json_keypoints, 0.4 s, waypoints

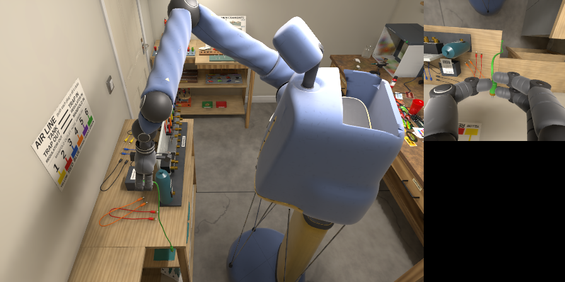R 550 337 1283, 14 4 -99, -30 95 -1, 2, tips 0 -15 159, 15 6 161, -15 12 161. Base. Camera 143 859 2076, 21 -70 -69, -96 -28 0
{"arm": {"points": [533.1, 332.9, 1402.1, 553.3, 327.0, 1283.5, 546.8, 347.7, 1283.3], "thumb": [0.0, -15.4, 159.3], "index": [15.2, 5.6, 161.3], "middle": [-15.2, 12.1, 160.8]}, "base": [0.0, 0.0, 0.000]}

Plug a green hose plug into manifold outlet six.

{"arm": {"points": [533.4, 332.8, 1431.1, 553.7, 327.8, 1312.5, 547.7, 346.9, 1312.3], "thumb": [0.0, -0.4, 150.1], "index": [15.2, -6.6, 153.0], "middle": [-15.2, 0.0, 153.7]}, "base": [0.0, 0.1, 0.000]}
